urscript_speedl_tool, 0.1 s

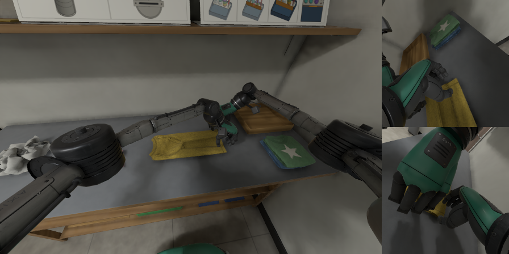R 145 435 471, -7 100 -1, -99 -7 -11, 35, tips 15 22 124, 21 72 125, 4 72 125, -12 72 122, -28 74 109. L 160 439 369, -4 100 -1, -98 -4 -21, 35, tips 15 -22 124, 21 -72 125, 4 -72 125, -13 -72 122, -28 -74 109. Base. Head -9 34. Camera 1284, 1 68 74, 100 -2 0

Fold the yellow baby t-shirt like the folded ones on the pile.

speedl(in_tool([-0.001, -0.012, 0.045, 0.00, 0.00, 0.00]), a=5) # right
rq_move(161) # right
set_thumb([0.000, 0.000, 0.000]) # right
set_index([0.000, 0.000, 0.000]) # right
set_middle([0.000, 0.000, 0.000]) # right
set_ring([0.000, 0.000, 0.000]) # right
set_little([0.000, 0.000, 0.000]) # right
speedl(in_tool([0.000, -0.013, 0.034, 0.00, 0.00, 0.09]), a=5) # left
rq_move(162) # left
set_thumb([0.000, 0.000, 0.000]) # left
set_index([0.000, 0.000, 0.000]) # left
set_middle([0.000, 0.000, 0.000]) # left
set_ring([0.000, 0.000, 0.000]) # left
set_little([0.000, 0.000, 0.000]) # left
set_base([0.000, 0.000, 0.00])
set_head([0.00, 0.00])
